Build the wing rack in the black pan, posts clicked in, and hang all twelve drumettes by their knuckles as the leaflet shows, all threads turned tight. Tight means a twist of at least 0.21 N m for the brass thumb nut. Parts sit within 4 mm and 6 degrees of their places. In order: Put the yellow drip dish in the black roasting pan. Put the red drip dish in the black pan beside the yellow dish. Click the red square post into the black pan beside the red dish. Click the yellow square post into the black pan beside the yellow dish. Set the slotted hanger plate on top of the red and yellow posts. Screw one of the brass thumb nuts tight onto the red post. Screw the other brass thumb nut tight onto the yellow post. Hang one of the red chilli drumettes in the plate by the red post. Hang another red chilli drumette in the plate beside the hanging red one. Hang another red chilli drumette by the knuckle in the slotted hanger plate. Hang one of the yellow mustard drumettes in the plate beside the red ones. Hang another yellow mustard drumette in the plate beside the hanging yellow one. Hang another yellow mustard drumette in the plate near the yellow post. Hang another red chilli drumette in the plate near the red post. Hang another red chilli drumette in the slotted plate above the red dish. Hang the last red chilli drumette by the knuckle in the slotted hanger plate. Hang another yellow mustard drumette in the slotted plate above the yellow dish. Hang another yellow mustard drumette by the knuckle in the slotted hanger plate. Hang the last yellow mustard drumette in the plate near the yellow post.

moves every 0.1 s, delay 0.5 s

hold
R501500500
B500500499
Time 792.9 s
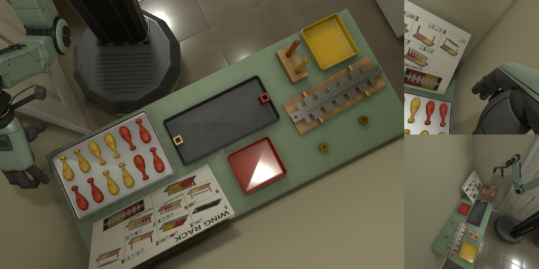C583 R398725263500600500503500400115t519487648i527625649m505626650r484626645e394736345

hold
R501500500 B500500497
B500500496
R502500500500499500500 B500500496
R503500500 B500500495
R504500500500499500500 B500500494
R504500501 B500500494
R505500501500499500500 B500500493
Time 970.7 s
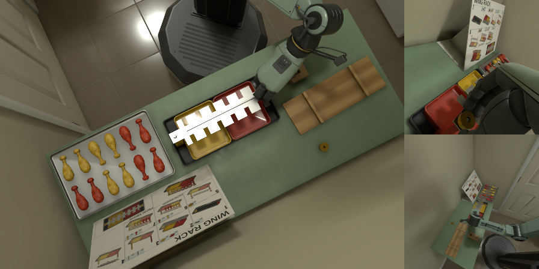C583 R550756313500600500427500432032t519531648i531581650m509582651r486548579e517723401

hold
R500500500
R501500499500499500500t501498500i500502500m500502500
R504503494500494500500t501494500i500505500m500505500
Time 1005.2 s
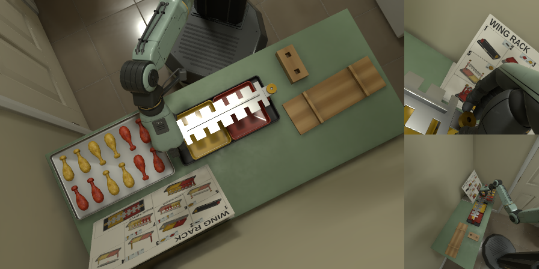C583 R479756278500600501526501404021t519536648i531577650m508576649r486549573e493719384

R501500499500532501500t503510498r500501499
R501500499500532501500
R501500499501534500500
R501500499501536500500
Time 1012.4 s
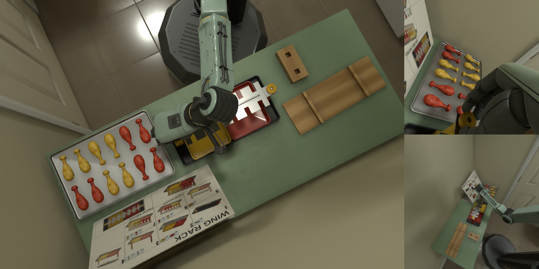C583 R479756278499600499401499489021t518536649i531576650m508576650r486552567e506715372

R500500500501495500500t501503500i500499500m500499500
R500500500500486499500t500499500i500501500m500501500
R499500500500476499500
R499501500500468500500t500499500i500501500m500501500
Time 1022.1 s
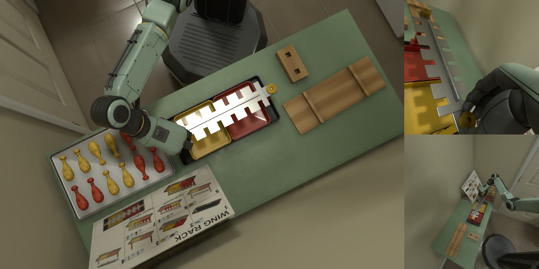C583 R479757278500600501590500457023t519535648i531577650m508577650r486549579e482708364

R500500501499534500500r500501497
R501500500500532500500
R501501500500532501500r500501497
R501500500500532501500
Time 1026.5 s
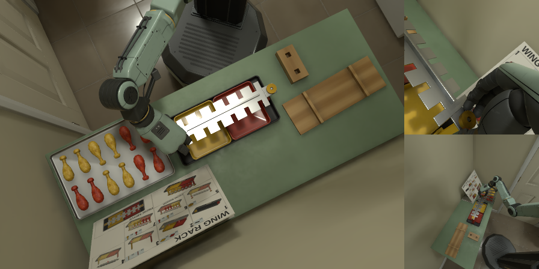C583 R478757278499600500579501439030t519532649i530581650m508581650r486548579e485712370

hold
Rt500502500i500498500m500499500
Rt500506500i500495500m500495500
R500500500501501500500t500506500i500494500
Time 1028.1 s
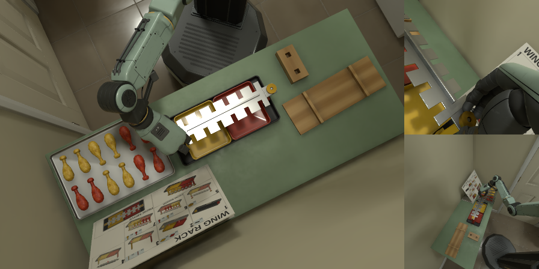C583 R478757278499600501572501430022t519536648i531577650m508577649r486548574e485712371

R501500500500532500500r500501497
R501500500500532500500
R501500500500532501500
R501500499500532501500r500501499
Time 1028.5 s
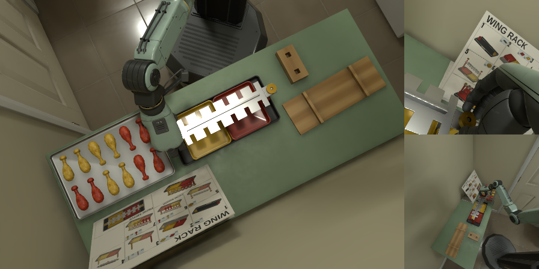C583 R479757278500600501522501402022t519536649i531577650m508577649r486549571e493719384

R500500499500531500500
R500500499500532500500
R500500499500534501500
R500500499501536501500
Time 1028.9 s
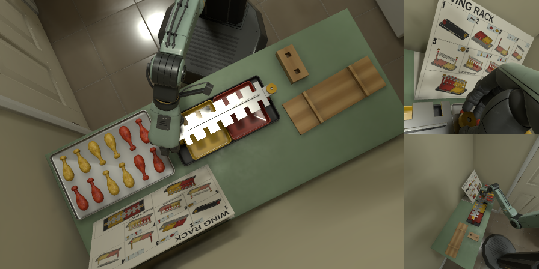C583 R479757278500600501474501404022t519536649i531577650m508577649r486550568e498721389

R500500499501537500500
R500500499501538500500t504511497
R500500499501536500500
R500500499501530500500
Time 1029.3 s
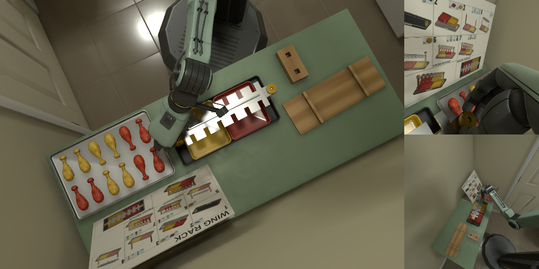C583 R479757278500600500431500427021t518536649i531577650m508577649r486551567e502721387

R500500500501519500500
hold
hold
R499500500500498499500t503509498i499496499m500497499
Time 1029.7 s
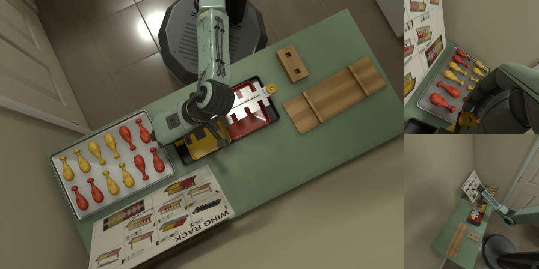C583 R479757278500600500403500475022t519536649i531576650m508576649r486551567e505717376

R499500500500495500500t501504499i500498499m500499499
R500500500500486500500t499500500i500501500m500501500
R500500500500476500500t499500500
R499500500500467499500t500499500m500501500
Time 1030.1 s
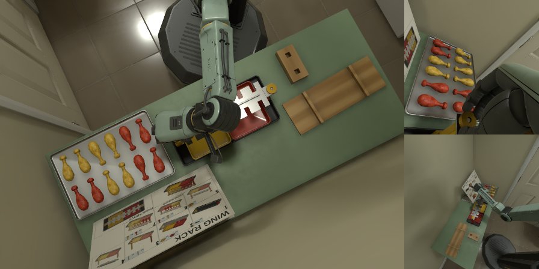C583 R479757278499600500400499498021t519536648i531577650m508577649r486551567e507713368

R499500501500462500500i500501500m500501500
R499500501500462500500t500498500i500502500m500502500
R500500501500464500500i500503500
R500501501499466499500i500502500
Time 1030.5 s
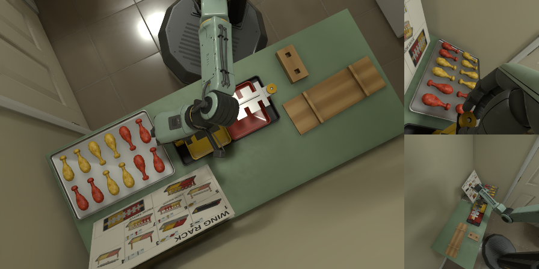C583 R479757278500600500401500483024t519535649i531578650m508578649r486551567e506714370

R499501500499467499500r500499502
R499500500500468500500r500499506
R499500501500468500500r500499508
R499500500500468499500r500499507
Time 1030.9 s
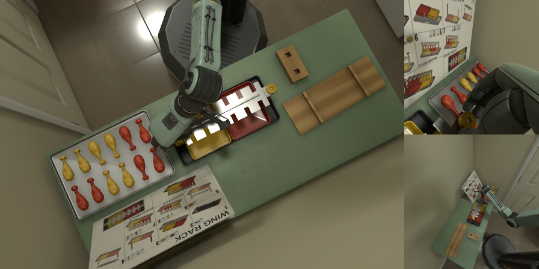C583 R479757278500600501425500434028t519533649i531579650m508579649r486551567e503719383

R500500500500468499500m500501500r500499506
R500500500500468499500r500499504
R499501500500467499500r500499503
R499500500500466499500
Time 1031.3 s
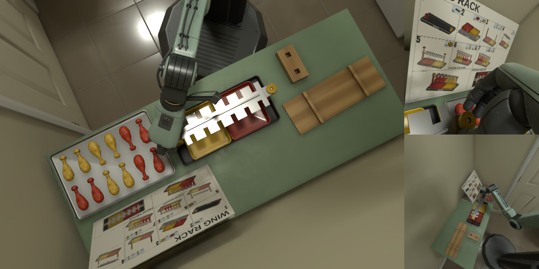C583 R479757278499600501466501406029t519532649i531581650m508580650r486550571e500721389

R499500500501465499500
R499500499501463499500
R499500499500461499500
R500500500501460500500
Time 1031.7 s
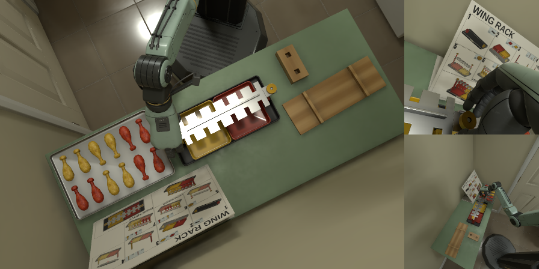C583 R479757278499600500515500401030t519532649i531581650m508581650r487549579e496720387

R500500500501460500500
R500500500501465499500
R500499500501471499500
R500499500501483500500
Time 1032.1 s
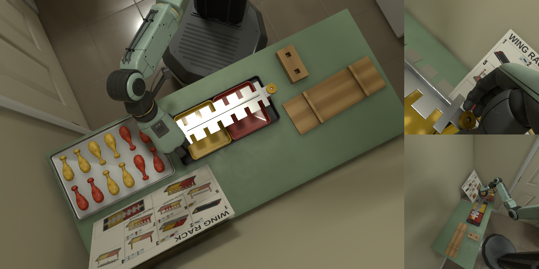C583 R478757278499600500565500424030t519532649i531581650m508581650r487548580e488716377

R500499500501494500500
hold
hold
R500500500500501500500t501502500i500498500m500499500
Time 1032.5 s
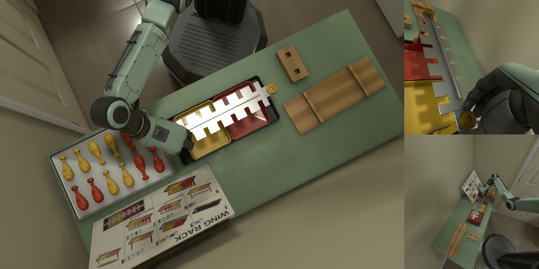C583 R478757278500600500595500470030t519532649i531581650m508581650r487548580e481707363

R500500500499502500500t501506500i500495500m500496500
R500500500500504500500i500495500
R500500500500507500500t500505500i500499500m500495500
R500500500500515500500t500502499i499498499m500499500
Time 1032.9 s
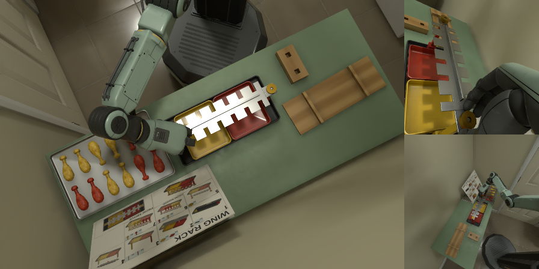C583 R478757278500600501598500480030t519532649i531581650m508581650r487548580e480703358

R500501501500524500500t501506498i499496499m500499499r500500499
R500501501500532500500t502510497i499494498m500498498r500500496
R500500501500538501500t502511497i499493498m500496498
R501500501499540501500r500500496
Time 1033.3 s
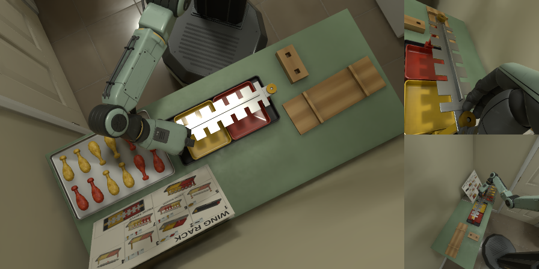C583 R478757277500600500597500475024t519535649i531578651m508578650r487548580e480704359

R501500500499539500500r500500497
R501500500499537500500i499494499r500500497
R501500500500535500500r500501497
R501500500500534500500
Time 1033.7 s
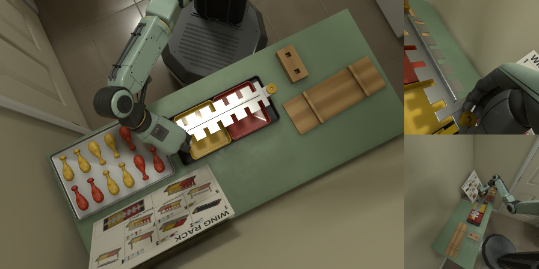C583 R478757278500600501579501439022t519537648i531578650m508578649r487548577e483710368

R501500500500533501500r500501497
R501500500500532501500
R501500499500532501500r500501497
R500500499500532500500
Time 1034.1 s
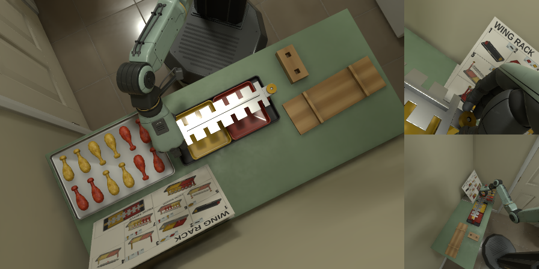C583 R478757278500600500533500405021t519537648i531577650m508577649r487548573e491718382

R500500500500532500500
R500500500500532501500t505510498r500501499
R501500499500532501500
R500500499500534500500
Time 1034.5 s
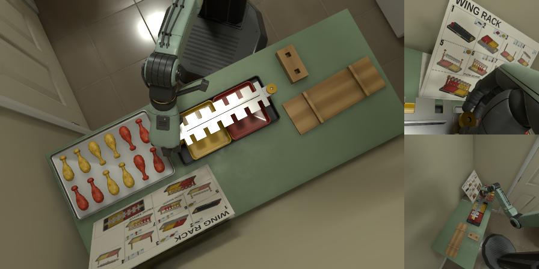C583 R479757278500600501483501401021t518537648i531577650m508577649r487550570e497721389

R501500499500536500500
R501500498501538500500
R501500498501539500500t506511498m499498500
R501500499501535500500
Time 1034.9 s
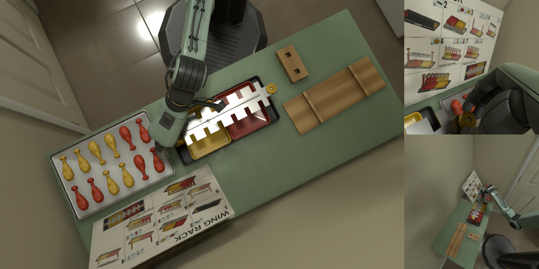C583 R479757278500600500439500421022t517536648i531577650m508577649r486551568e501721388

R500500499501528500500
R499500500501516500500
R499500500501506500500
hold
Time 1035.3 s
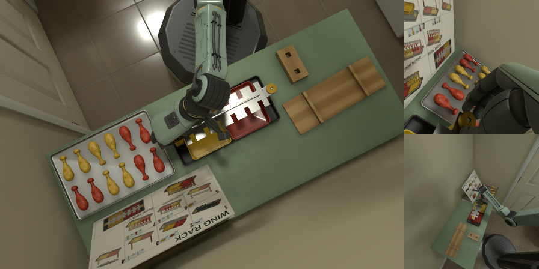C583 R479757278500600499406500465022t517536649i531577650m508577649r486551567e504718379

hold
R499500501500498500500t503508498i499497499m500497499
R499500501500494500500t501503500i500499500m500499500
R499500501500486500500t500499500i500501500m500501500
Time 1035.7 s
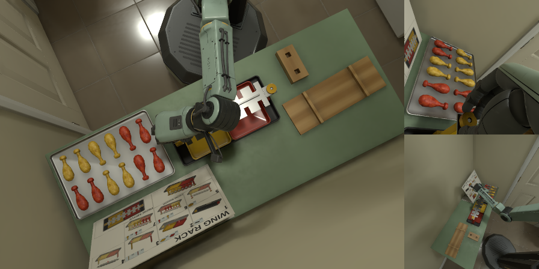C583 R479757278500600500400500498021t519536649i531576650m507577650r486551567e506713368

R499500501500477500500
R499501501500471500500i500501500m500502500
R500500501500467500500t500500499i500501500
R500500501500465499500t499498500i500503500m500503500
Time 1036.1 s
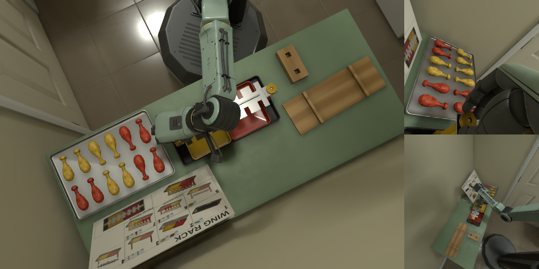C583 R479757278500600500400500496022t519536649i531576650m507577650r486551567e506713368

R499500500499466499500t499497500i500504500
R499500500499471500500i500502500m500501500r500499501
R500500500499476500500t500499500r500498506
R501500500499486500500r500497508
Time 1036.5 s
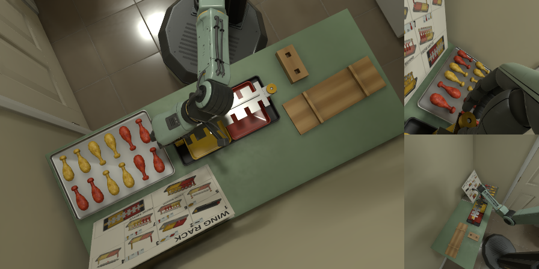C583 R479757278500600501408500460026t519534649i531578650m507579650r486551567e505717376

Rr500498508
Ri499500500m501500500r500500506
Rr500500504
Rt501503500i500497500m500498500r500500503
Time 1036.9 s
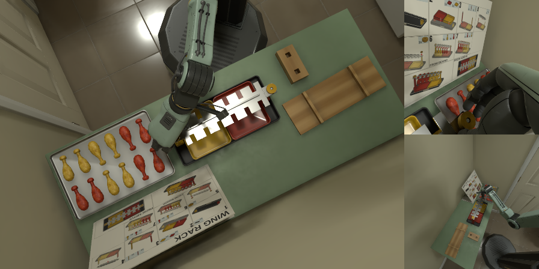C583 R479757278500600501436500423031t519531649i531581650m507581650r487551568e502720386

Rt501507500i500494500m500495500
Ri500494500m500495500
Rt500501500i500497500m500495500
Rt501508498i499495499m500497499r500500499
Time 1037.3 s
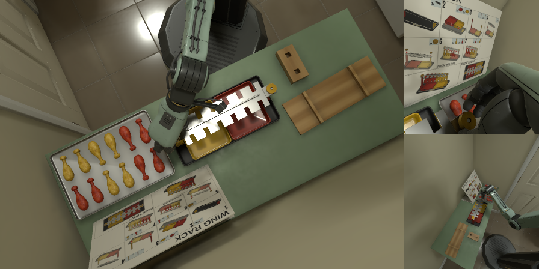C583 R479757278500600500442500418031t519531649i531581650m508581650r487548578e501721388

R500501501501501500500t502523493i498489496m499491496r500500497
R500501501501502500500t504536486i497482494m499485493r500500496
R500500500500503500500t505538484i497480493m499484492r500500496
R500500500500505500500i497479493m500484493r500500496
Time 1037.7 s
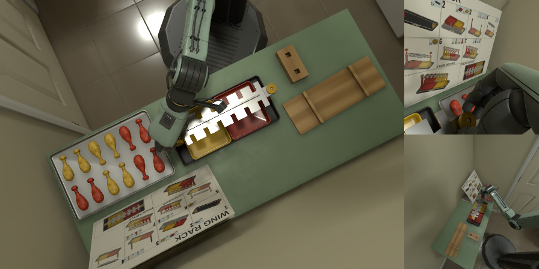C583 R479757278500600500442499418024t519534650i531577651m508577650r487548580e501721388

R500500500500510500500t506537485r500500497
R500500499500516500500i496479492r500500497
R500500499500519500500t506534487i496480493m499485494r500501497
R501500499500521500500t507528490i497484494m499488495r500501497
R500500499500522500500t510532488i497483494m499486494r500501497
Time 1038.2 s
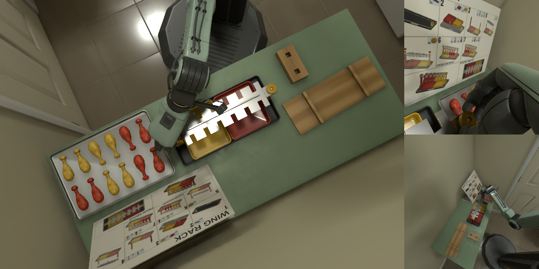C583 R479757278500600500440500420019t518537648i531577650m507575649r487548576e502721388

R500500500501522500500t511535486i497481493m499484493r500501497
R500500500501522500500t512537484m499482492r500501498
R500500500500522500500t512537485r500502499
R500499500500521500500r500502499
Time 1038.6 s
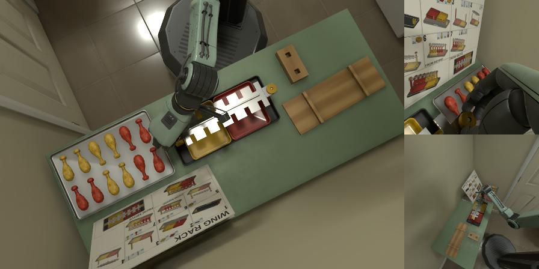C583 R479757278500600500425500434019t515537648i531576650m508575649r487549572e503720385

R500499500501521500500t514537485
R500499500501518500500
R499499499500513500500t516536485i494481493
R499499500500507500500
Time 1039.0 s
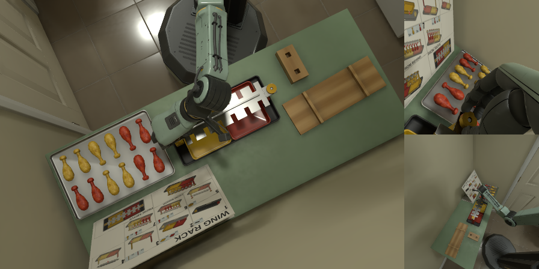C583 R479757278500600500407500463018t514538648i533574650m508576650r487550568e505717378

Rt519536485
hold
hold
Rt510519495i497490497m500491497
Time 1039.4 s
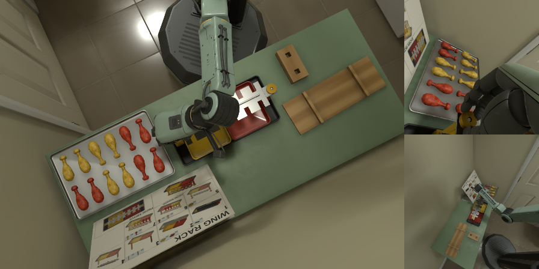C583 R479757278500600500400500492016t512539648i534574650m508575649r487552567e506714370

Rt499500500i500499500m500500501
Rt499500500i500501500m500501500
R500500500t500500499
Rt501500499i500501499m500501499
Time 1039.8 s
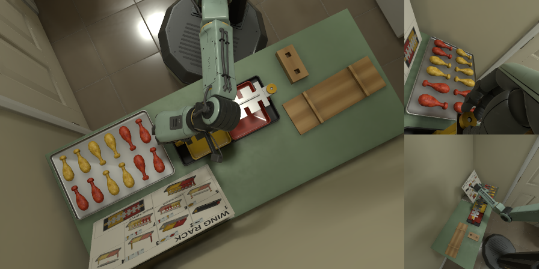C583 R479757278499600500400499497017t513539648i533574650m508575649r487552567e507713368

Rm500501500
Rt501496500i500504500m500505500r500500501
Rt505494501i499505500m500507500r500498505
Rt506495501i498504500r500499506
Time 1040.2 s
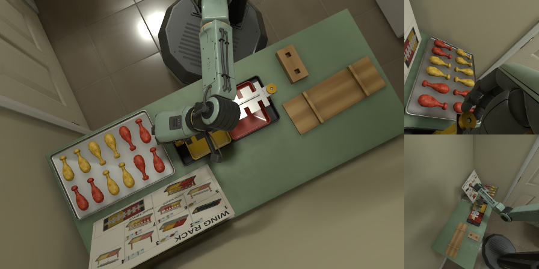C583 R479757278500600500400500497021t511536648i533576650m508577650r487552567e506713368

Rt505498501i498501500m501501500r500499506
Rt503501500m501498500r500499506
Rm500497500r500498505
Rr500498504
hold
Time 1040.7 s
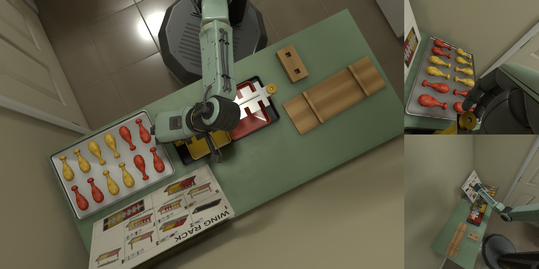C583 R479757278500600500400500498029t513533648i533580650m508581650r487551569e506713368

hold
R500499500t501499500i500501500m500501500r500500501
R500497500
R500488500
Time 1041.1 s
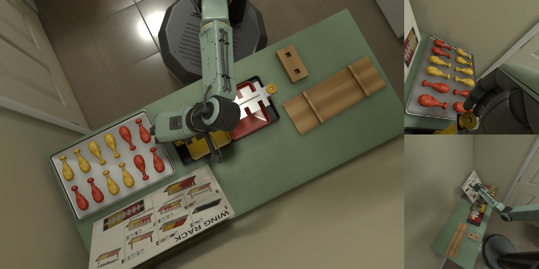C583 R479757278500600500400500498031t519531649i531581650m508582650r487549577e507713368

R500479501
R504471502500496499500
R509466504500491499500
R517466508500483500500
R524470512500475500500
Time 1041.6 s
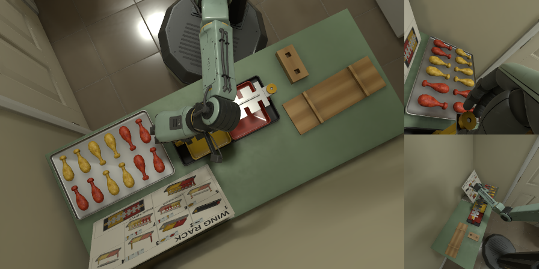C583 R479756278500600500400500498032t519531648i531582650m508582650r487548580e507713368

R530476514500471500500
R532482516500469500500
R534490517500468500500
R536497518500468500500
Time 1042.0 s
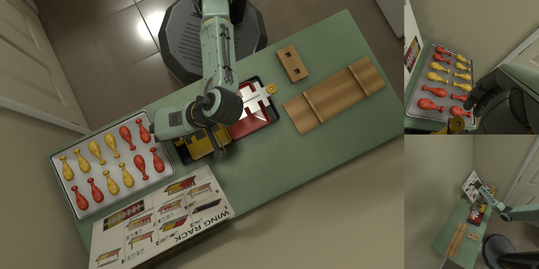C583 R481744278501600500400500491032t520531648i531582650m508582650r487548580e507713368

R537506519499469500500
R538514520499469499500
R540518521500468499500
R541519522501468500500
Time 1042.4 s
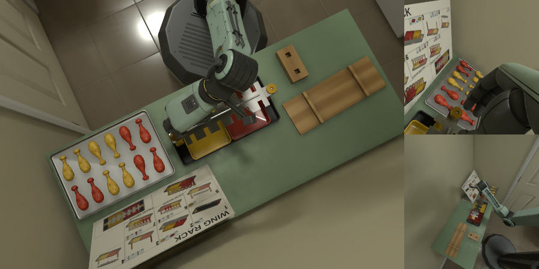C583 R493733285500600499413500451032t520531648i531582650m508582650r487548580e509717378

R541517521500469499500
R542515520500469499500
R542512521501468499500
R542510520501468499500
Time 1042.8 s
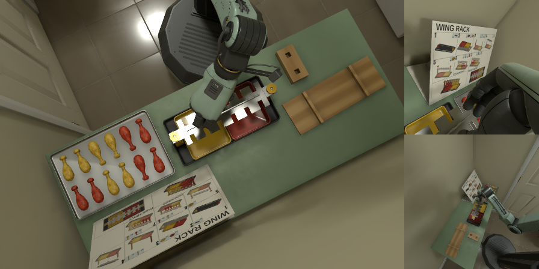C583 R509735293500600499445499417032t520531648i531582650m508582650r487548580e509722394

R540507519501471499500
R536505517501474499500
R527504513501480499500
R519503508501487499500
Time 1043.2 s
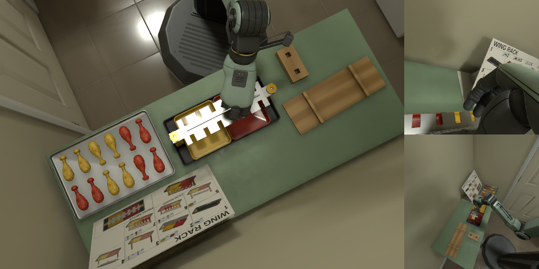C583 R527742302499600499490499401032t520531648i531582650m508582650r487548580e507725407

R510501504501494499500
R503500501500498499500
hold
hold
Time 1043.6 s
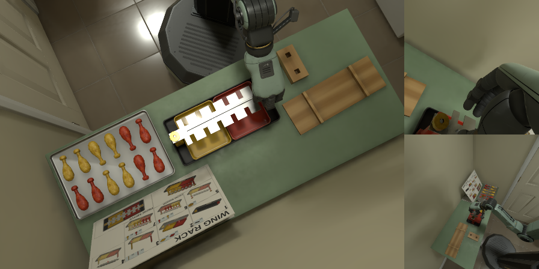C583 R544745311499600500534500406032t520531648i531582650m508582650r487548580e506725411

R500507500
R500515500
R500518500
R499518500
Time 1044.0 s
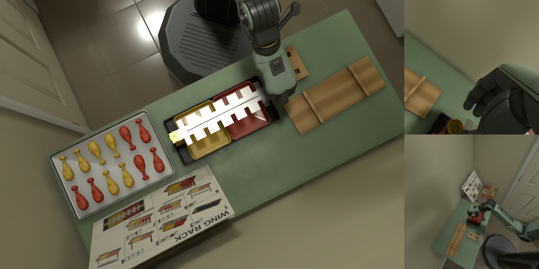C583 R549745313499600500545500411032t520531648i531582650m508582650r487548580e506725411

R499518500500500499500
R500515500
R500509500
hold
